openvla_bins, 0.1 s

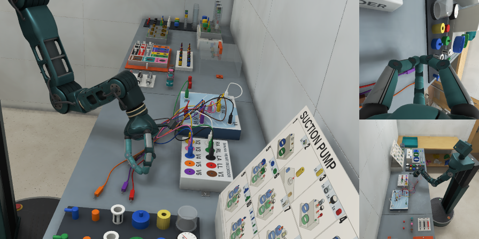R -99 136 1073, 9 94 -31, -53 -22 -82, 0, tips 0 -7 153, 8 4 153, -7 4 153. Base. Camera 705, 9 -87 -48

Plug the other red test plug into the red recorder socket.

124 131 127 135 147 131 0 128 128 128 128 128 128 128 128 128 128 128 128
